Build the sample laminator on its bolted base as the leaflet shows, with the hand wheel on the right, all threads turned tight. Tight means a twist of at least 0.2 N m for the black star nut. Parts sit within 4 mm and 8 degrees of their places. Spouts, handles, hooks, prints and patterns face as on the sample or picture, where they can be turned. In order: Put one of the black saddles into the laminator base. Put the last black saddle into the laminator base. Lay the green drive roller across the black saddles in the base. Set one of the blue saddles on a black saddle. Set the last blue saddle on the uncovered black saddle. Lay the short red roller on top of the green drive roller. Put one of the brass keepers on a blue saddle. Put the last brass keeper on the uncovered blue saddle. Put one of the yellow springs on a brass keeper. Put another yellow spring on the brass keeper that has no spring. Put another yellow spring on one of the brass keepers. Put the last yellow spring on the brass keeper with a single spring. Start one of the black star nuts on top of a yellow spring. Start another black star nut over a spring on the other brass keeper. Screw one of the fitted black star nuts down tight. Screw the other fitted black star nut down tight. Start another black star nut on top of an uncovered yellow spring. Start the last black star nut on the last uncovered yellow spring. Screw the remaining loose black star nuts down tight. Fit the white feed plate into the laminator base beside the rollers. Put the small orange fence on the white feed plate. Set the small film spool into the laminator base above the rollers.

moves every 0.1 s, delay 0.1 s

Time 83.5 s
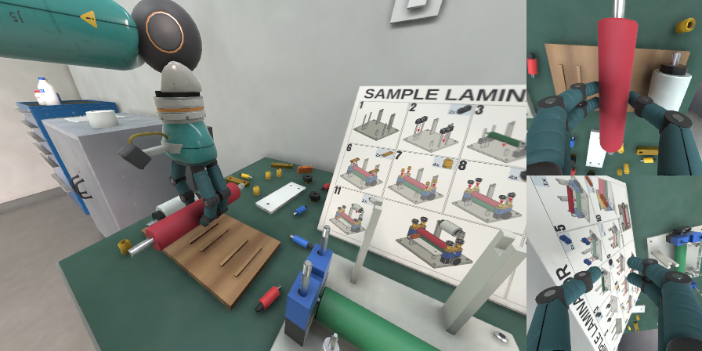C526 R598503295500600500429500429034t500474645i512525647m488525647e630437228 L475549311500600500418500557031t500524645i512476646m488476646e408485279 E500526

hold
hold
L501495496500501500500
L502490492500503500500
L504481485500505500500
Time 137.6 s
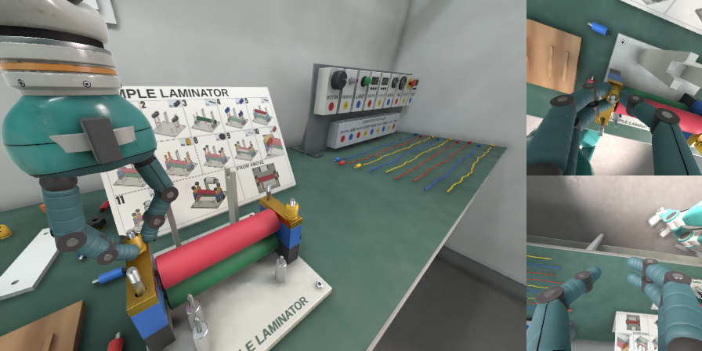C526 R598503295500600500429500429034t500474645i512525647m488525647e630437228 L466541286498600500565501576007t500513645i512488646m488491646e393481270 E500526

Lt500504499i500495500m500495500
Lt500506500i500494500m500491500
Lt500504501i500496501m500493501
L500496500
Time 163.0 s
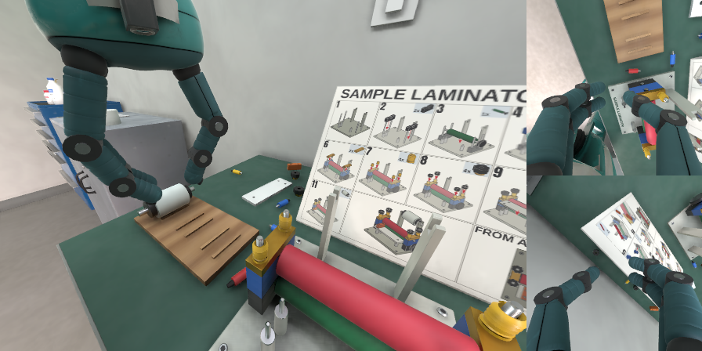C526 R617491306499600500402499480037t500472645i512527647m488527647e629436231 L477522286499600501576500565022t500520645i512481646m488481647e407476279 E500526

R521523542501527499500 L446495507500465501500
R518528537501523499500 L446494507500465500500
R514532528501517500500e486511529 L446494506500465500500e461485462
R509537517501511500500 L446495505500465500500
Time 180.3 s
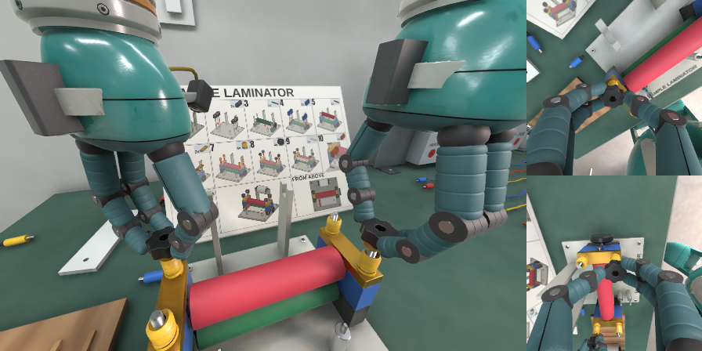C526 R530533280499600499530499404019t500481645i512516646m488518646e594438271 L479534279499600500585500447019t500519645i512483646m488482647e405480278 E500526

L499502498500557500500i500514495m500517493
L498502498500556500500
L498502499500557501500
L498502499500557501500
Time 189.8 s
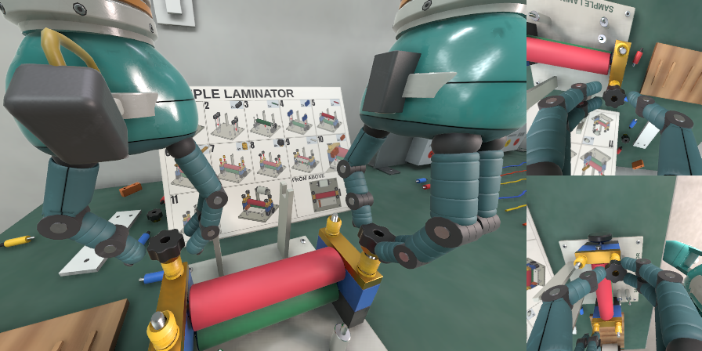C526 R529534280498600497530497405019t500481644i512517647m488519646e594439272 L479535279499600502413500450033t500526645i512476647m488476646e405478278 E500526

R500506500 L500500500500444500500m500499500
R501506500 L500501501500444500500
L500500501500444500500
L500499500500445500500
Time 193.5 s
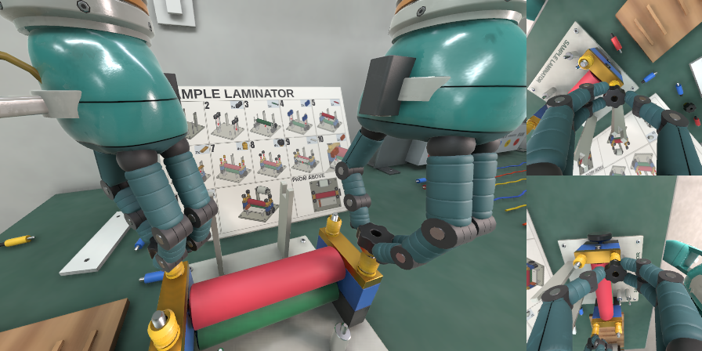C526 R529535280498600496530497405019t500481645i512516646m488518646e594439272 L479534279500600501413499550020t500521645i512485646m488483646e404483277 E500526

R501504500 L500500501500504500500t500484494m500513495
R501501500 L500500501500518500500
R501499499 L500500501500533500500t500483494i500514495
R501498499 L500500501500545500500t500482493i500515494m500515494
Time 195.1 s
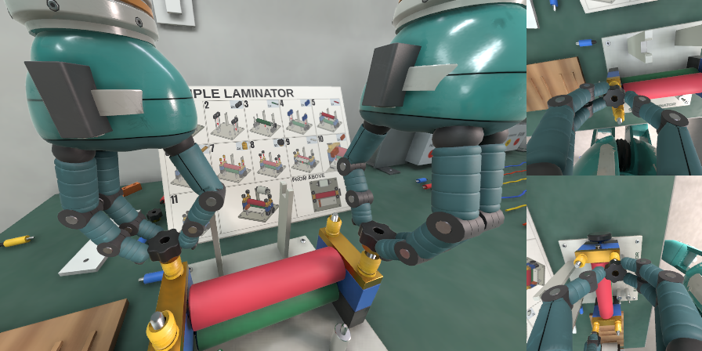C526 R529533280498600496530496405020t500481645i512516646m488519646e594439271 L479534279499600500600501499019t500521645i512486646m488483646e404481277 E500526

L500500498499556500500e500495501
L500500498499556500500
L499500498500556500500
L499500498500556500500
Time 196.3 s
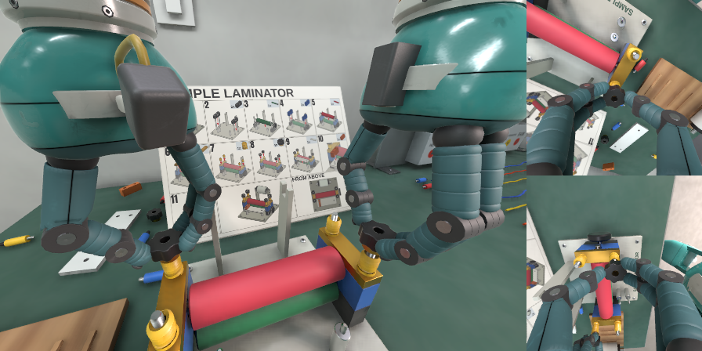C526 R529533280498600496530496405020t500481645i512516646m488519646e594439272 L479534279500600501420501440019t500521645i512486647m488483646e404478278 E500526

L499500501500538500500t500487495i500511496m500511496
L499500501500521500500t500497499i500503499m500503499
L499500501500508500500t500501500i500499500m500499500
Lt500502500i500498500m500498500
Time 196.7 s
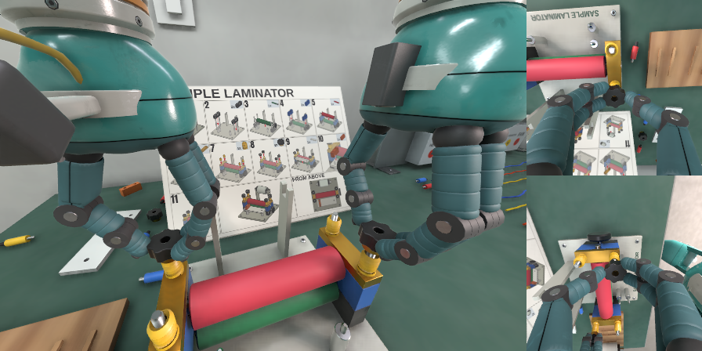C526 R529533280498600496530496405020t500481645i512516646m488519646e594439272 L479534279500600501402501482021t500522645i512485647m488482646e404478277 E500526

Lt500503500i500497500m500497500
L499500501500499501500t500505500i500494500m500494500
Lt500505500i500490500m500494500
Lt500502500i500490499
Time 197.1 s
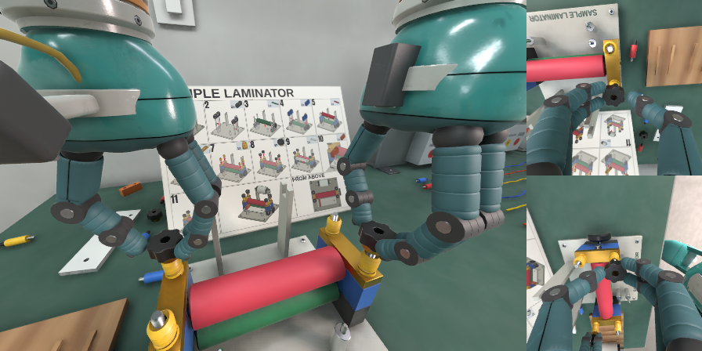C526 R529533280498600496530496405020t500481645i512516646m488519646e594439272 L479534279500600502402500483030t500526645i512480647m488478647e404478277 E500526

Li500494499m500498500
Lt500499500i500499500
L500500498
hold
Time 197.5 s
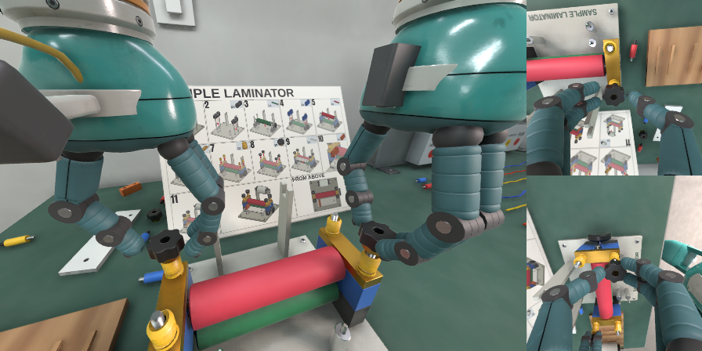C526 R529533280498600496530496405020t500481645i512516646m488519646e594439272 L479534279499600501402500482036t500527645i512473646m488475647e404478277 E500526

Li500501500
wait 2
R500501500500500501500t500517493i500489497m500486495 L501500500500485500500
R500502500500500502500t500521491i500486495m500483494 L501500500500469500500e501498500
R500504500i500485495 L501500500500457500500
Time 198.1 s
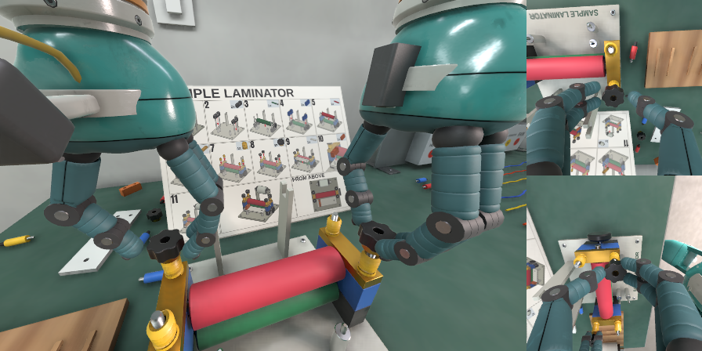C526 R529533280498600496530496405020t500481645i512517646m488519646e595439272 L479534279499600501403500474035t500527645i512474647m488475647e404478278 E500526

R499505500499500501500m500482493 L500500500500450499500
R499506499499500501500 L500501500500447499500
R500506499t500523489i500483493m500480492 L500501500500446500500
Rt500526487i500480492m500477490 L500500501500445500500
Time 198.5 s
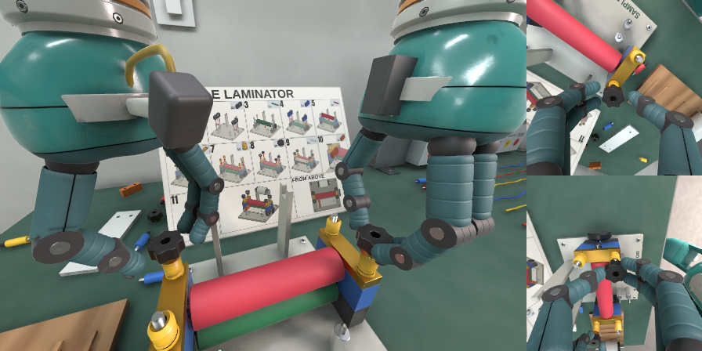C526 R529535280496600495530497405019t500482645i512516646m488519646e595440272 L479535279499600501444501417035t500527645i512474647m488475647e404479277 E500526

Rt500529485i500478491m500475489 L500500501500445500500e500499501
L500500501500445500500
Rt500528485 L500500501500445500500
L500500501500446500500
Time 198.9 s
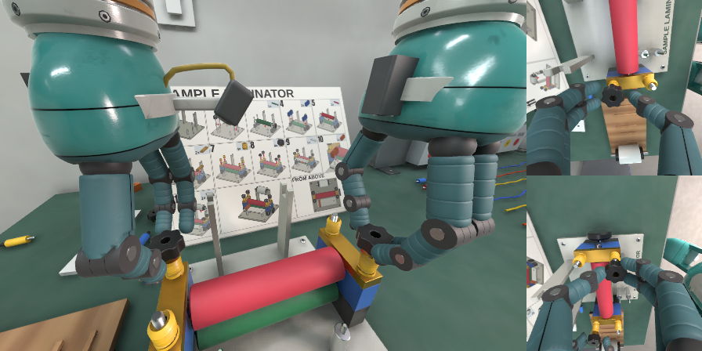C526 R529535280496600495530497405018t500482644i512516646m488519646e596440272 L479535279499600501522501402035t500527645i512474647m488475647e405479278 E500526

L500499500500446500500
L500499500500445500500
L500500500500445500500
L500500501500446500500e499499500
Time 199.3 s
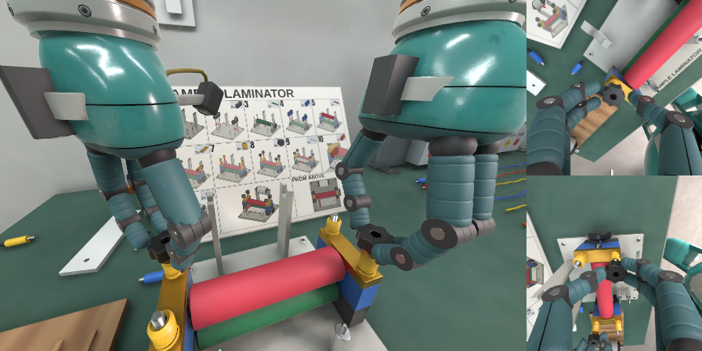C526 R529535280496600495530497405018t500482644i512516646m488519646e595440272 L479535279499600500586501449035t500527645i512474647m488475647e405480278 E500526

L500500501501446500500
L500500501501445500500
L500500500500445500500
L500499500500446500500
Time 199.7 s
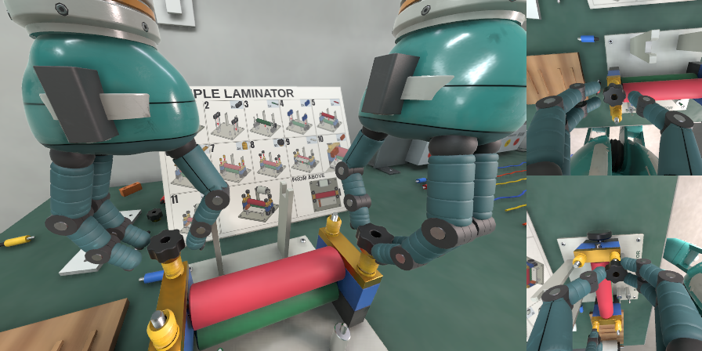C526 R529535280496600495530497405018t500482644i512516646m488519646e595440272 L479535279499600500596501528035t500527645i512474647m488475647e405481278 E500526

L500499500500446500500
L500500500500445500500
L500501500500445499500e499500499
L500500501500446499500
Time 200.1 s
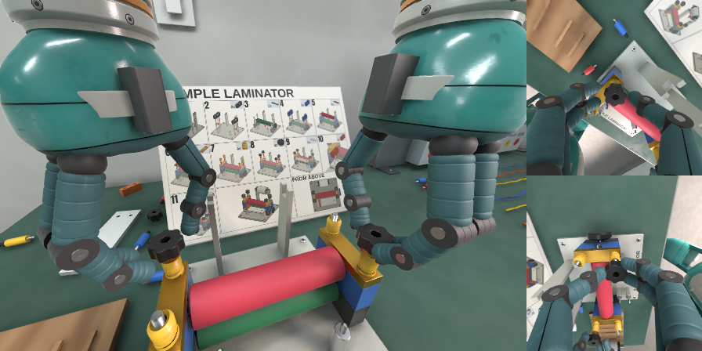C526 R529535280496600495530497405018t500482644i512516646m488519646e596440272 L479535279499600500545500589035t500527645i512474647m488475647e404482277 E500526

L500499501500446500500
L500500500500445500500
L500500500500446500500
L500500501500452500500
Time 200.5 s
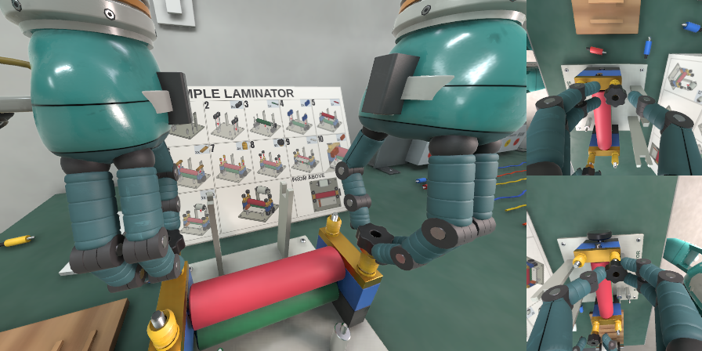C526 R529535280496600495530497405018t500482644i512516646m488519646e596440272 L479535279500600501466499594035t500527645i512474647m488475647e404483277 E500526

L500500501500460500500t500496500i500504500m500504500
L500500500500476500500i500505500m500505500
L500500500500491500500t500496500i500505500m500505500
Lt500496500i500505500m500505500
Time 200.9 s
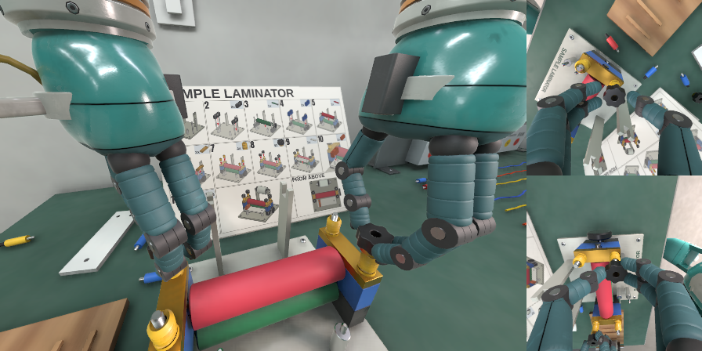C526 R529535280496600495530497405018t500482644i512516646m488519646e596440272 L479535279500600501420499561030t500524645i512477647m488477647e404484277 E500526

Lt500501500i500505500m500505500
Lt500501500i500505500m500505500
Li500505500m500502500
L500501500500502500500i500505500m500500499
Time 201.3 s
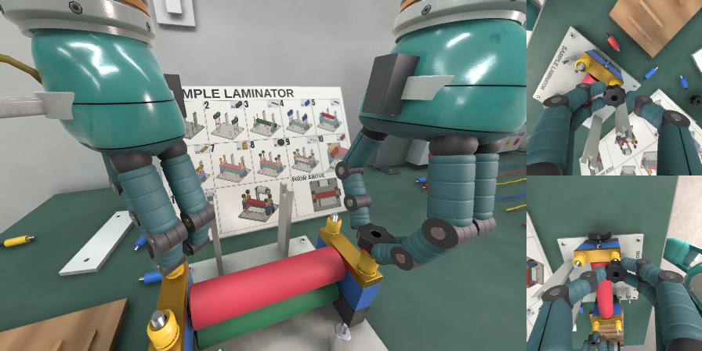C526 R529535280496600495530497405018t500482644i512516646m488519646e596440272 L479535279500600501419499559025t500524645i512482647m488482647e404484277 E500526

R500503499 L500501500500514500500i500501500m500501500
R500500499e498497500 L500500500500529500500t500488497i500508497m500510497
R500498499 L500500501500542500500t500476491i500517493m500519493e499495500
R500497500 L500500501500550500500t500468485i500523489m500524489
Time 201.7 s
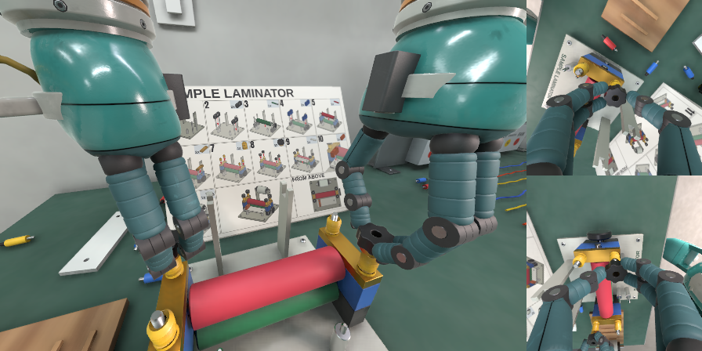C526 R529534280496600495530497405018t500482644i512516646m488519646e595439272 L479534279500600501434499575023t500524645i512484647m488483647e404484277 E500526

R500497500 L500500500500553500500t500473487i500521491m500521491
L500500500500554500500t500471485i500523489m500523489
L500500500500554500500
R500500500 L500500500501554500500
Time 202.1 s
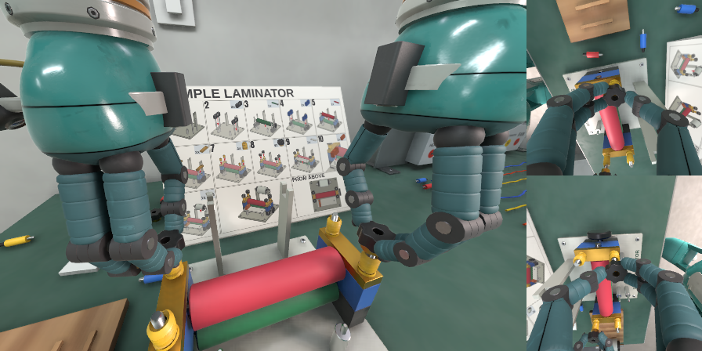C526 R529533280496600495530497405018t500482644i512516646m488519646e595438271 L479535279500600500505500600019t500521645i512485646m488485646e404482277 E500526

Rt500527486m500474488 L500500499501554500500t500472486
L500500500500553500500
L501500500500548500500
L501500499500539500500
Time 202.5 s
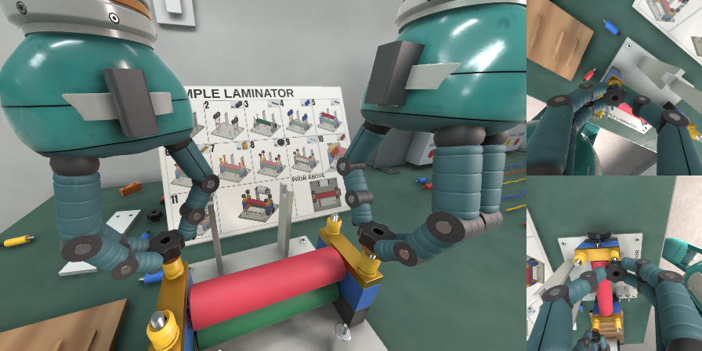C526 R529533280496600495530497405018t500482644i512516646m488519646e595438271 L479535279500600500576500565019t500521645i512485646m488485646e404482277 E500526

L501500499500523500500t500474488i500522490m500521491
Lt500473487i500523489m500521490
Lt500472486i500524489m500523490
L501500499500500499500
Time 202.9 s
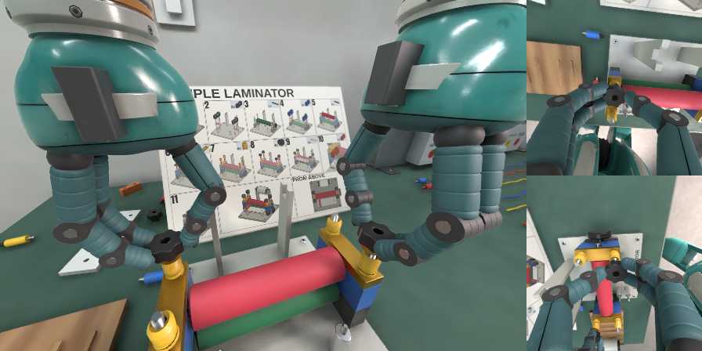C526 R529533280496600495530497405018t500482644i512516646m488519646e595438271 L479535279499600500594501533019t500521645i512485646m488485646e404481277 E500526

hold
hold
R501500500 L501500499500516500500
R501500500500500499500 L500500499500533500500
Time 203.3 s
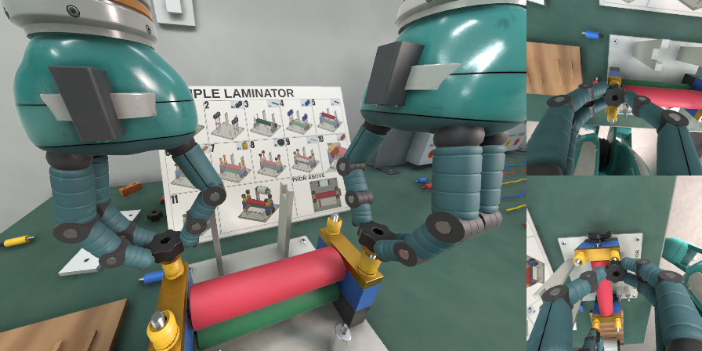C526 R529533280496600495530497405018t500482644i512516646m488519646e595438271 L479535279500600500594500533019t500521645i512485646m488485646e404481277 E500526

R502500500501500499500 L500500499500539500500
R501500501501500498500 L500500499500537500500
R501500501 L500500499500524500500
R502501500501500499500
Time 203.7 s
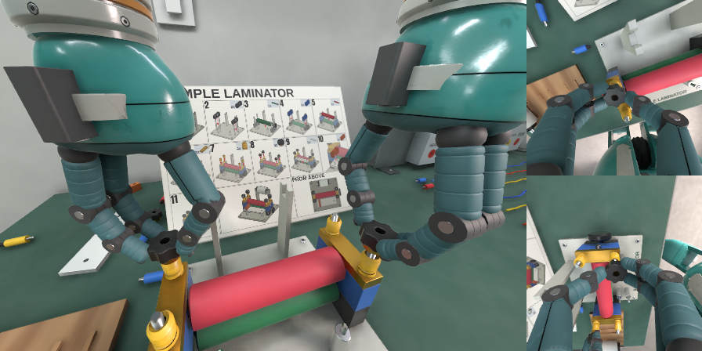C526 R529533280498600496530497405018t500482644i512516646m488519646e595438271 L479535279499600500598501482019t500521645i512485646m488485646e404481277 E500526

R502502500501500499500
R501503500
R500504500
R500504500
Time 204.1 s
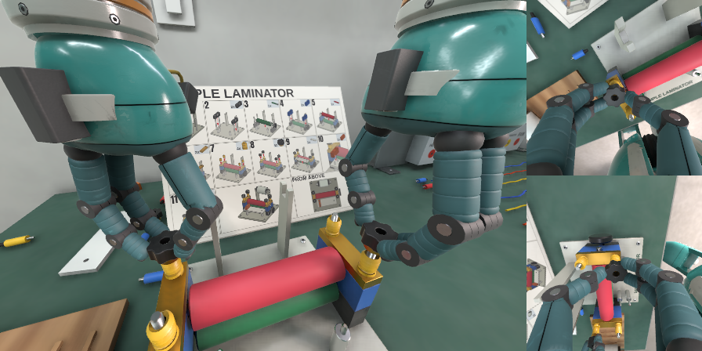C526 R530534280499600497530497405018t500482644i512516646m488519646e594438271 L479535279499600500597501474019t500521645i512485646m488485646e404481277 E500526

hold
hold
hold
R501500500500515499500 L500500499499516499500
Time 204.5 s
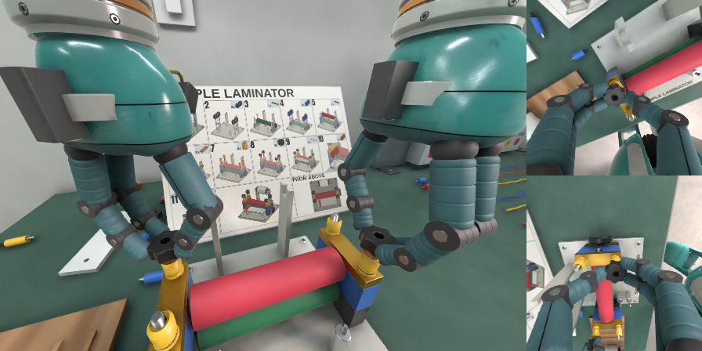C526 R530535280499600497530497405018t500482644i512516646m488519646e594439272 L479535279499600500597501474019t500521645i512485646m488485646e404481277 E500526

R501500499500532499500 L500500499499533500500
R502500499500545500500e499493497 L500500499500540500500
R502500499500552500500 L500500498500537500500
R502500499500555499500e497491497 L500499498500523500500e499496500
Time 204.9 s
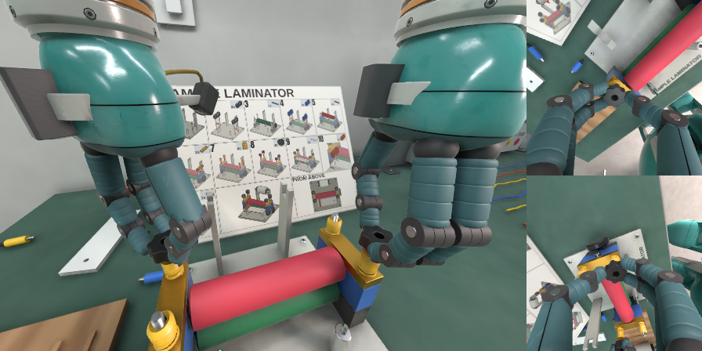C526 R530535280498600497489497401018t500482644i512516646m488519646e594437271 L479535279499600500579501439019t500521645i512485646m488485646e404480277 E500526

R501500498500557499500 L500499498499509500500
R501500498500557499500e494490497
R501500498500556499500
R500500498500556499500e492490498
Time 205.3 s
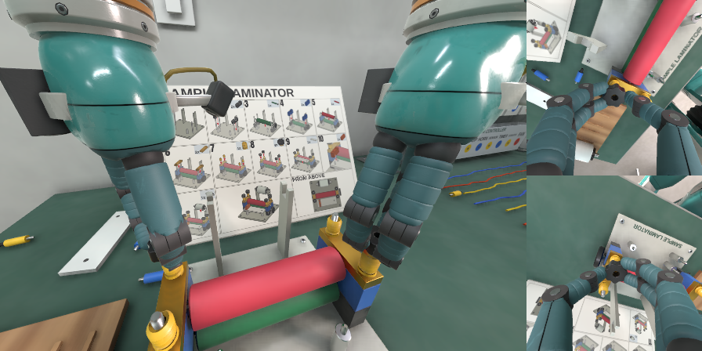C526 R530535280498600499419497442018t500482644i512516646m488519646e592434270 L479535279499600500565500424019t500521645i512485646m488485646e404479277 E500526

R500500499500557499500
R500500499500557499500e490491499
R500500499500557499500
R500500499500557499500e488489498
